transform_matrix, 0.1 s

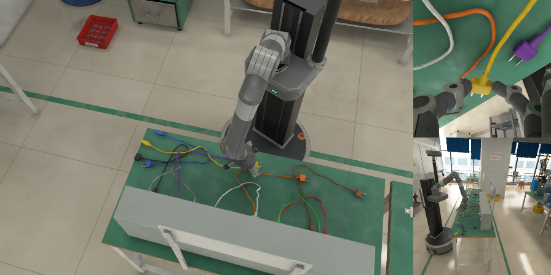R 419 175 849, -34 19 -92, -50 -87 0, 30, tips 0 -28 175, 30 104 173, 0 25 177, -30 107 171. Base. Camera 1091 554 2471, -35 -35 -87, -64 77 -5
matrix: 0.798 -0.499 -0.339 0.419 -0.460 -0.867 0.192 0.175 -0.389 0.003 -0.921 0.849; gripper: 0.030; thumb: 0.000 -0.028 0.175; index: 0.030 0.104 0.173; middle: 0.000 0.025 0.177; ring: -0.030 0.107 0.171
base: 0.000 0.000 0.000

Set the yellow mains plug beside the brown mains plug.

matrix: 0.681 -0.658 -0.322 0.427 -0.592 -0.753 0.287 0.193 -0.431 -0.005 -0.902 0.890; gripper: 0.015; thumb: 0.000 -0.003 0.166; index: 0.030 0.106 0.171; middle: 0.000 -0.012 0.160; ring: -0.030 0.100 0.174
